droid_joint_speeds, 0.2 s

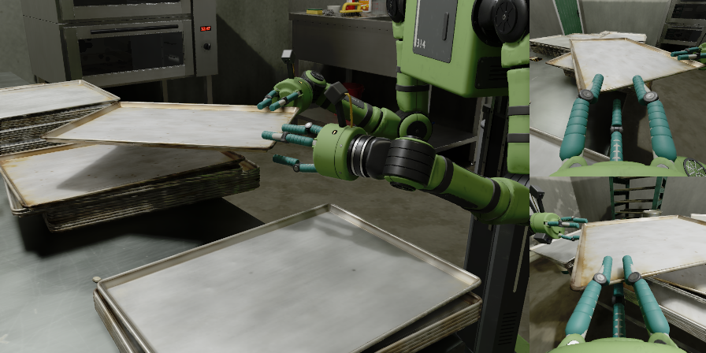R joints -9 -5 7 127 -111 65 -88, 454 -56 158, 63 77 -3, 68 -54 50, 19. L joints -2 15 17 116 -90 64 -29, 487 176 162, 64 -77 -4, -65 -57 49, 50. Torso joints 642. Camera 696 1010 429, -20 -91 -36, -98 22 0

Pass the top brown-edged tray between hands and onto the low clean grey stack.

[0.00, -0.01, -0.01, 0.01, -0.02, 0.00, 0.01, 1.00, 0.08, -0.01, -0.08, -0.05, -0.06, -0.03, 0.06, 0.51, 0.000]
